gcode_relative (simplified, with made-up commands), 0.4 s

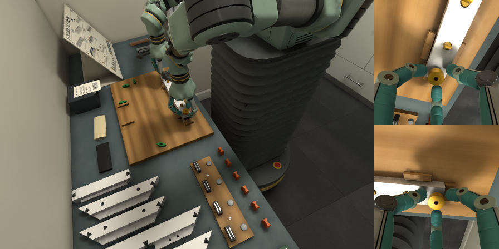R 391 -220 826, 1 1 -100, -44 -90 -1, 33, tips 0 -25 146, 21 12 146, -21 12 146. L 397 48 826, -2 0 -100, -67 -74 1, 34, tips 0 25 147, 21 -13 146, -22 -13 147. Base. Camera 558 547 1368, -20 -61 -77, -91 40 -8

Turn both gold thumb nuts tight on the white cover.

T1 G91 G1 X0.0 Y0.0 Z0.0 A0.0 B0.0 C0.0 S25.5
T1 M100 (thumb) 0.0 5.1 0.0
T1 M100 (index) -3.7 -1.9 0.1
T1 M100 (middle) 3.4 -0.8 0.0
T2 G91 G1 X-0.1 Y-0.3 Z0.4 A0.0 B0.0 C0.0 S24.1
T2 M100 (thumb) 0.0 -6.1 0.0
T2 M100 (index) -3.2 2.0 1.0
T2 M100 (middle) 5.2 3.1 0.7
